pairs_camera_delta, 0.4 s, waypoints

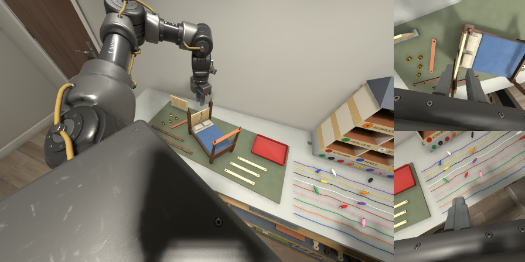R 538 263 348, 37 14 92, 76 53 -39, 0. L 17 -152 724, 0 60 80, 52 68 -51, 25. Base. Head 46 53. Camera 1532, 0 -60 -80

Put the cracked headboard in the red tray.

R: position x=+0 y=+0 z=+0 grip=+1 | L: position x=+0 y=+47 z=+63 rotation rx=-0.1 ry=-0.1 rz=+0.1 | base forward=+0 left=+0 turn_left=+0.0
